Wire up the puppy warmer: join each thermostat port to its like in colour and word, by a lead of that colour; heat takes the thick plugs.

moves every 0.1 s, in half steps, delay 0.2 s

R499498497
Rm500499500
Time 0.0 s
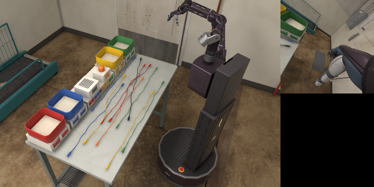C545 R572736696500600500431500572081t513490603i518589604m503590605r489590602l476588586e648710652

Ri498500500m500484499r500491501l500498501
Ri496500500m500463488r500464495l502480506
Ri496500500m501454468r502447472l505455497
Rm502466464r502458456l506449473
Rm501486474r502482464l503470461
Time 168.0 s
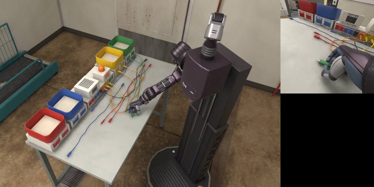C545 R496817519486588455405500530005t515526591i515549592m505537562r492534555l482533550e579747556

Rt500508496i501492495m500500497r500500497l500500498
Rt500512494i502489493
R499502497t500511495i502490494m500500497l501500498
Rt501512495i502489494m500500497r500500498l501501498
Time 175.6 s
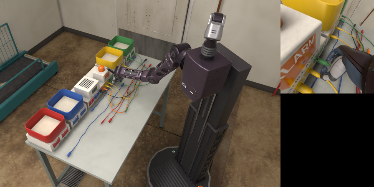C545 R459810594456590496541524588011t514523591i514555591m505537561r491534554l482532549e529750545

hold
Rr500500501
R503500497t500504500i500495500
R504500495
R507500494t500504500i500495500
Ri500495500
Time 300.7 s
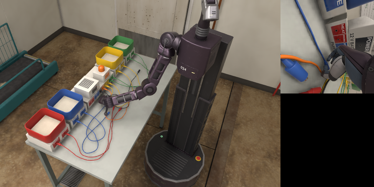C545 R450816542527584547414500550007t514526590i515553591m505537562r492534555l482533550e520754523

hold
R502502501t500504500i500496500
R500504500
Ri501495500
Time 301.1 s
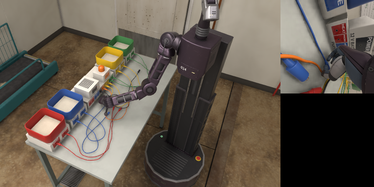C545 R450816541527584547413500550006t514526591i515553591m505537563r492534556l482533551e520754523

R503506499t501502500i501496501
Rt501502500i501496501
Rt501500499i500498499r500500499l500500499
Rt501505497i501494497m500500498r500500498l501500498
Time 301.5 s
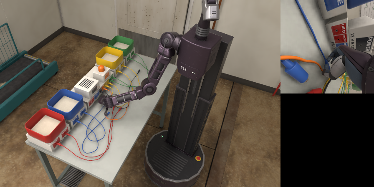C545 R449816542526584547414499550001t514529591i516549591m505537563r492534556l482533551e520754523

Rt502510495i502490495m500500497r500500497
Rt502511495i502489495l501500498
Rm500500497r500500498l501500498
Rr500500498
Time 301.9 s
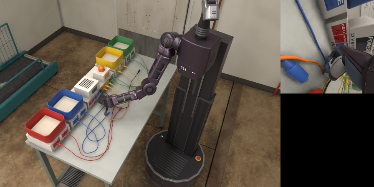C545 R449816542527584547414499550000t514530590i517548590m505537560r492534554l482533549e520754523

Rt502511494m500500497r500500498l500500498
R502506494t503516490i501485491r500500498l500500498
R499504491t503519488i501483489m500500497r500500498l500500498
R497498486i502482488r500500498l500500498
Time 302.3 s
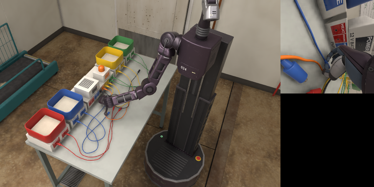C545 R449816542526584547414499550000t514530590i518548591m505537557r492533551l483533546e520754523

R494484482t504520487m500500498r500500498l500501498
R492470482501498498500i504481487m500501498r500501498
R493456484501492498500t504517490i503484490
R498452488499482497500t503513493i502488493m500501498r499501499l500501499
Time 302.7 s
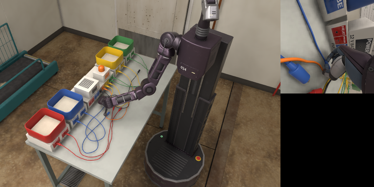C545 R448814539527584547413500550000t513530591i516548592m505537554r492533549l482533544e519753521

R505456498497470497500t502511494i502490494e543520511
R511462505495460496500r500501499e552526532
R513468510496450494500t502512493i502489493r500501499l500501500e552530556
R515474511497446492500t503514492i503487492e548528567
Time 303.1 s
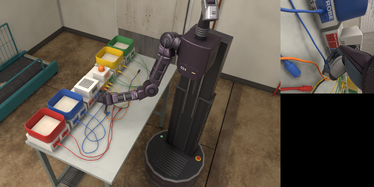C545 R448806538522584549407502537001t514529591i515548592m505538552r491534548l482534543e527756523

R515480511497444492500t503516491i502485491r500501500e543522570
R515486511497444492500t503518489i502484489
R512490514499446491500t504520487i504482487
R511494515501446492500t504522485i504481485
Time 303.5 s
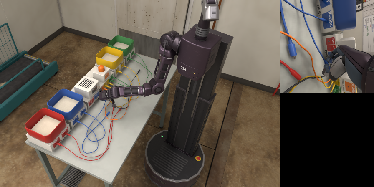C545 R450801540507585552400508501001t514529591i516547592m505538552r492536547l482535543e536760536

R509496515501444492500t504518489i503484489e510502595
R507500514499444491500t503513493i502488493r499501499l500500499e497492622
R507504516499444491500e485480630
R506506518502444490500t503515491i502486491e483472619
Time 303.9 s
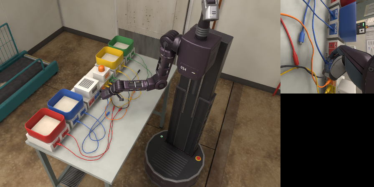C545 R451800543492585553408513464001t513529591i516548592m505538552r492536547l482535543e538761554

R506508518503446493500t503517490i502484489e482468601
R501510518503446493500t504519488i503483487l500500501e479464589
R497514518503446493500t505520486i504481485
R490516520505452493500t505521486
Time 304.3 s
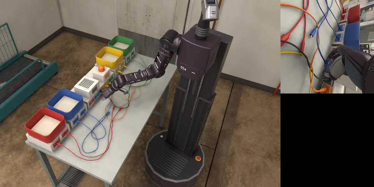C545 R452802546477585548428519433001t513530591i516548592m505538552r491537546l481535542e535755574

R485522520504460495500
R477526519502472496500t504522485
R473526517501482498500t503518489i504484489
R475522513501490498500t502513492i503488492l500500499
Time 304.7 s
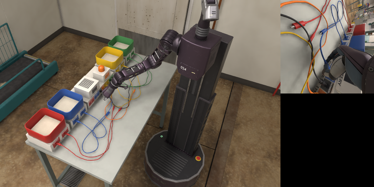C545 R449805550467584542453524415001t514529592i515547592m505538552r491537547l481535543e528748585

R482516508500494500500t502511494i502490494
R490510504l501500500
hold
hold
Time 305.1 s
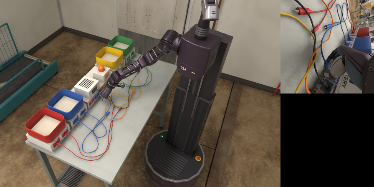C545 R444810552464585540459524412001t515529592i515547592m505538552r491537546l481535542e523746586

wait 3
R502500496
hold
R502500496
hold
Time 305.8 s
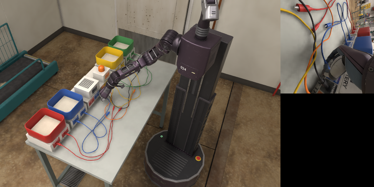C545 R444810552464585540459524412001t515529592i515547592m505538552r491537546l482535542e523746585

hold
R497496501502498501500
R496492505
R495492507503498503500
R496494505
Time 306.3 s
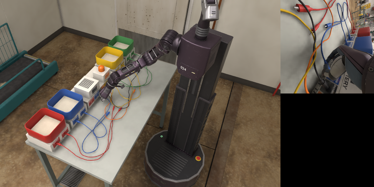C545 R444810553464584540459524412001t515529592i515547592m505538552r491537546l482535542e523745586

R494496504
R491498505
R490498504
R490500502
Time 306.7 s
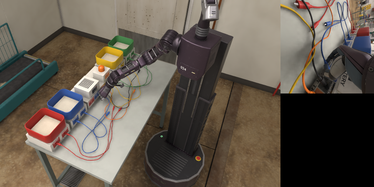C545 R442809554463583540460525412001t515529592i515547592m505538552r491537546l482535542e522745586

R491498501
R493498501
R495498502t500511494
Rt500513492i503488492
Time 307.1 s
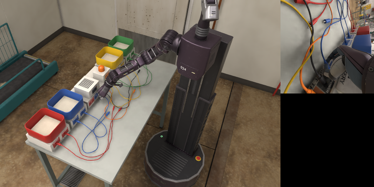C545 R440809555463583541460525412001t515529591i515547592m505538552r491537546l482535542e520744586

Rt500515491i503486491
Rt500517489i503485489
Rt501519488i504483488
Rt501521486i504481486
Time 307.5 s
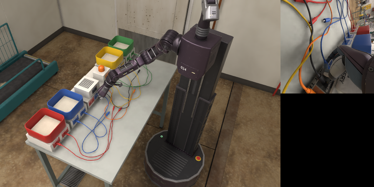C545 R440809555463583541460525412001t516529591i515547592m505538552r491537546l482535542e520744586

Rt501523484i504480484
hold
R497498501
R494498504
R491498507
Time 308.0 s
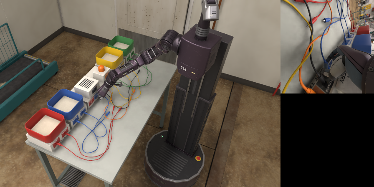C545 R440809555463583541460525412001t516529591i516547592m505538552r491537546l482535542e520744586

R486498507
R490498504
hold
R492500503
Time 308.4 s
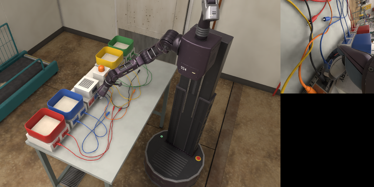C545 R439809556463584540460525412001t516530591i516547592m505538552r491537546l482535542e519743587

hold
hold
R497498501t501518489i503483489
R501498498t500507497i501494497
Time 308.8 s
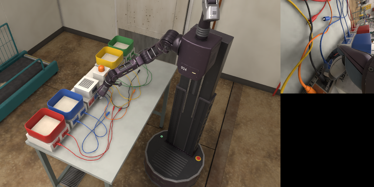C545 R439809556463584540460525412001t516530591i516548592m505538552r491537546l482535542e519743587

Rt500499500i500501500
R503500497t500497500i500503500
R506500496497502492500t500494500i499505500
R509502493493504484500i499506499m500499504r500498503l500499503
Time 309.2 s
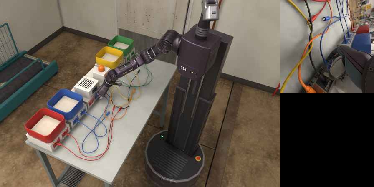C545 R439808556463583541460525412002t516529591i516548592m505538552r491537546l482535542e519743587

R510502491491506481500t499498499m500499505r501497504l501497503
R510502491492506482500i499501500m500500505r500499504l500499504
R507500494495504487500m500500505r500500502l500500502
Rt500501500m500500505r500500502l500500501
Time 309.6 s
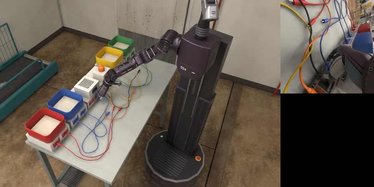C545 R441809555472588538459525412009t515524591i515554591m505537556r492534550l482533545e517742587

Rl500500501
Rr500500502
Rm500500501l501500501
Rt500504500i501495500r500499503l501499503
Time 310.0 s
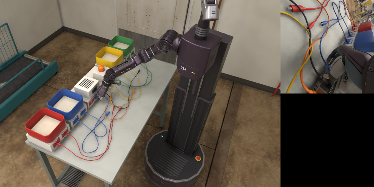C545 R442809555476590536460525412008t515525591i515554592m505537562r491534553l481534547e516742587

R501500498499500502500
Ri501495500
Rt500502500i501495500
Rt500502500i500495500
Rt500498500i500495500
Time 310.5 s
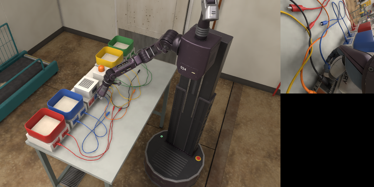C545 R442809555475590536459524412001t515529591i516547592m505537562r492533555l482532550e516742587

R498498499t500503497i500496497l500500499
R495498502t501509495i502493494m500500497r500500498l500500498
R491498505t502514492i503490492l501500498
R485498509t501514493i502488492r500500497l501501498
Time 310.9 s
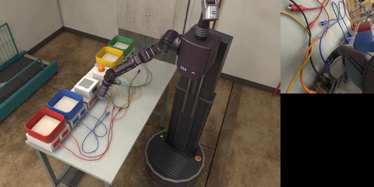C545 R441809555476590536459524412000t515529590i516544591m506537561r492533555l482533549e516742587

R478496511m500500497l501501498
R471494514r500500498
R471496514i502488493m500500497r500500498l500500498
R473496513m500500497r500500498l500500498
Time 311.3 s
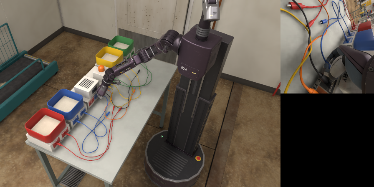C545 R440809556476590536460524412000t516531589i516544591m506537557r492533552l483533546e514741586

R479496509
R488496504m500500498r500500498l500500498
R491496501
hold
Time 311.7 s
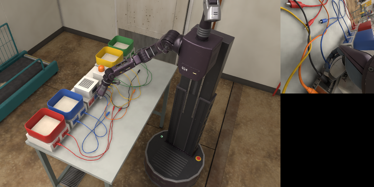C545 R440809556475590536460525412000t516531589i516544591m506537554r492533550l483533544e514741586

Rm500501499r500501499l500501500
R490496502
hold
Rl500501500
R496498500t500507497i501494496m500499502r500500501l500500501
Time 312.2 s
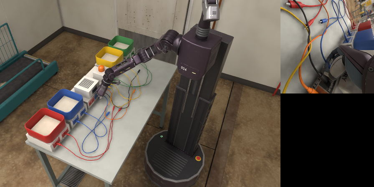C545 R440809556476590536460524412000t516531589i516544591m506538553r492534548l483534543e515741587

R501496498t499497500i499506499m500500505r500500503l500499503
R504490495t498490502i497514501m500498507r500500506l500498506
R508482492t498488502i497514501m500499507
R512470486499506502500l499500504
R517462479499516502500t500496500i500503500r499500502l500500502e525514497
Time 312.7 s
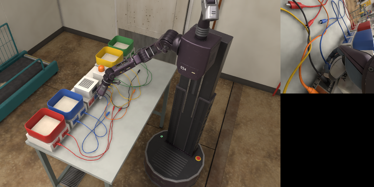C545 R441808555475590536459524412011t514523591i514556592m506536560r492534553l483533548e516741588

R517462468498530506500t500499500l500500501
R516468461499542508500r500500501
R512474455500550511500
R512478455500554511500
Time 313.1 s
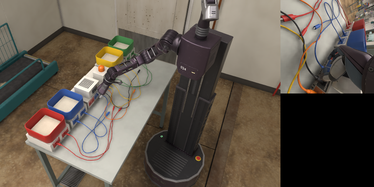C545 R444801550479590539444521420017t514519591i514560592m506536562r492534555l482533550e522746585

R510482454499558513500
R510486454502558512500
R511492453504558512500
R513496453506556511500
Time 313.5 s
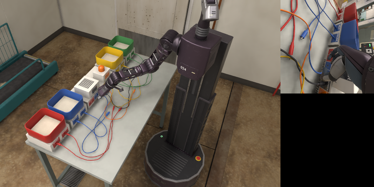C545 R446797542489589545416516448017t514519591i514560592m506536562r492534555l482533550e527755569

R513500453506556511500
R512502455507558509500
R512508455507558509500
R511516457509558510500e498498384
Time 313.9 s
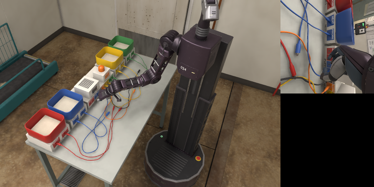C545 R449797533501587550402510484017t514519591i514560592m506536562r492534555l482533550e529759550

R512528455511556509500e497488377
R515538454510556506500e488476378
R513542458510552506500e472464395
R511540463508548506500e463458411
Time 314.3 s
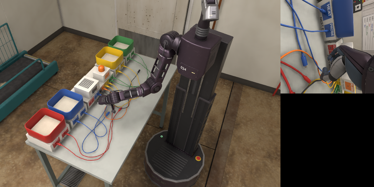C545 R451802525517584552403505523017t514519591i514560592m506536562r492534555l482533550e527757527

R510530472507536503500e462462435
R506518481506522502500e469472459
R506508490504510502500
R503502497
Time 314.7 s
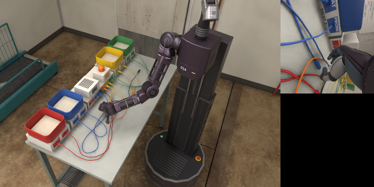C545 R453809518528582550412500548017t514519591i514560592m506536562r492534555l482533550e521750514

hold
hold
hold
hold
hold
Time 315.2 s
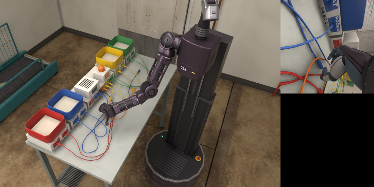C545 R453809518528582550413500549017t514519591i514560592m506536562r492534555l482533550e520750513

R504498502
hold
hold
R502498501
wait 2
R503510499t500502499i500498499
R503522497498500499500t501506498i501494498m500500499r500500499l500500499
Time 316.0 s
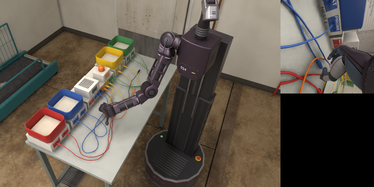C545 R453809519528582550413500549017t514519591i514560592m506536562r492534555l482533550e521750513

R503528497t500502499i500498499m499500500r499500500l501500500e488492493
R503528499t501506498i501495498m500500499r500500499l500500499e488492493
R506522496t500499500i500499500m500500501r500500501l500500501e493494495
R508512497t501504499i501494499m500500499r500500499l500500499e498498499
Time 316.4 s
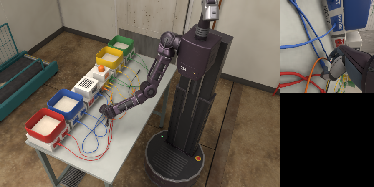C545 R454813518528582550413501549011t514523589i515556590m505536562r491534555l482533550e518749512

R509506495t500499501i500500501m500500501r500500501l501500500
R508506497t500505499i500495499m500500499r500500499l500500499
R505504498t500498501i499504502m500500501r500500501l500500501
Ri499504502
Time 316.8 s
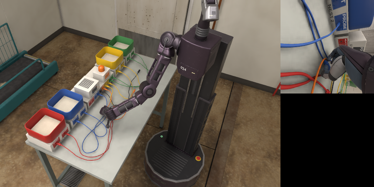C545 R455816518528582550413500549007t515525589i515553590m505536562r492534555l482533550e518748512

Ri499505503
Rt500498501i499505503
hold
R502504501t500504500i500497501
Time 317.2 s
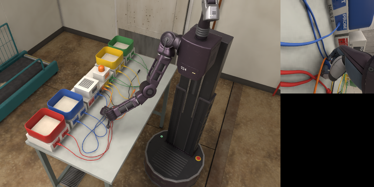C545 R455816517528582550413500549009t515524590i515554591m505536562r492534556l482533550e518748512

Rt500505500i500496501
R504506502
Ri501496500
Rt500497500i501496500
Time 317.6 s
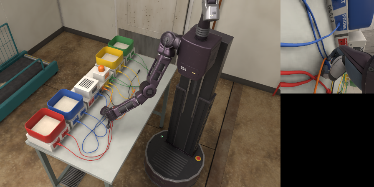C545 R455816517528582550413500549005t515527590i515552591m505536562r492534556l482533550e518748512

Rt500500499i500498499l500500499
Rt501505497i501493497m500500498r500500498l500500498
Rt501511495i502490495m500500497l501500498
Ri502489496r500500497l501500498
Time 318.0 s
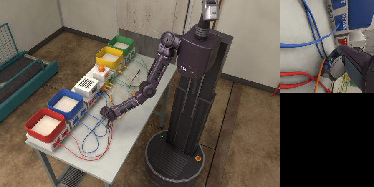C545 R455816518528582550413500549004t515527589i515551590m505536562r492534555l482533549e518748512

R505506498t501509496m500500497l501500498
Rr500500498
Rt501510496i502489495m500500497r500500498l500500498
Rr500500498
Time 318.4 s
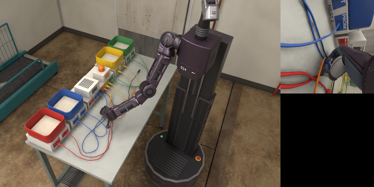C545 R455816518528582550413500549003t515529589i515551591m505536558r492534552l483533547e518748512

Rt501510495m500500497r500500498l500500498
hold
Ri502488495m500500498r500500498l500501498
hold
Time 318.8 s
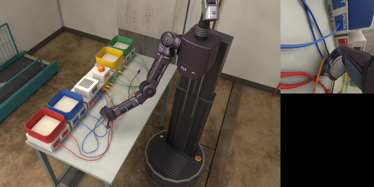C545 R455816518528582550413500549002t515529590i515551591m505536555r492534550l482533545e518748512

R507506499t502512494i503486493m500501499r500501498
R508502501t502514492i503484491l500501499
R509494504t502515492m500501499
R512484512r499501499
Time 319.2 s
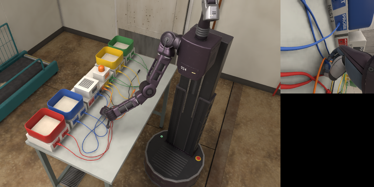C545 R455816518528582550413500549003t515529590i515551591m505537553r492534548l482534543e518748512

R515472521i503484490e535522519
R518462529500496500500e544528529
R516458535500490500500t501514493i502485492r500501500
R511460535498480499500t501509496i502490495l500501500e550528536
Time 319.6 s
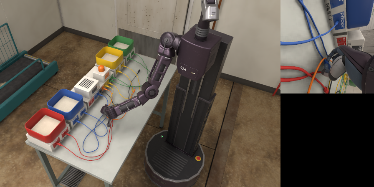C545 R456812520528582550413501548003t515528590i515550592m505538553r491535547l482535543e525752515

R506464533497470497500t501510495i502489494e543528548
R497470527496458494500t501512494i502488493e532528569
R492474525496450494500t501514493i503486492e523526581
R488480523494444493500t501515491i503485490e522520572
